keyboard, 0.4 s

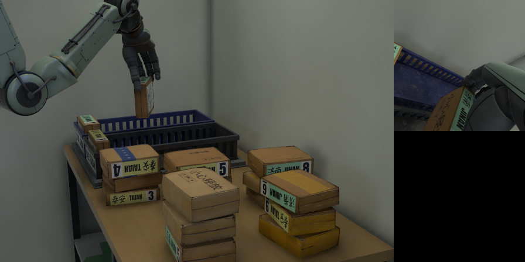R -159 281 1499, 19 98 -2, 6 1 100, 115, tips 19 -19 144, 28 131 145, 5 130 147, -16 126 145. Base. Camera 521, 0 27 96, 100 1 0

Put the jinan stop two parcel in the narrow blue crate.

> a87 f6 w69 k1 q17
